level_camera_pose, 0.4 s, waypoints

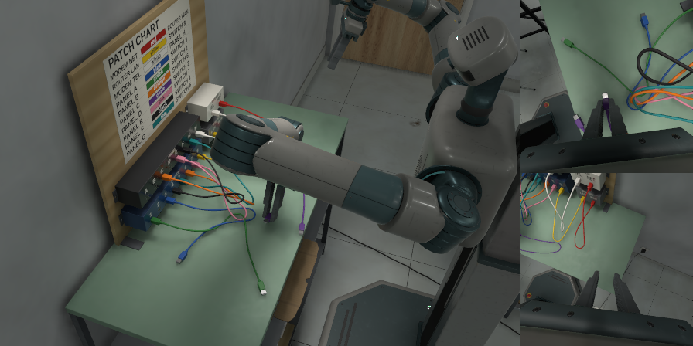R 253 784 1412, -31 95 2, 9 1 100, 34. L 49 998 927, -13 97 -21, -85 -1 52, 14. Base. Camera 1054, 1 67 74, 100 -2 0
R563696603469595502509501600034 L512750482487597479415499552014 B500500500

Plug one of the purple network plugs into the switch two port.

L505749465485597480420500561000
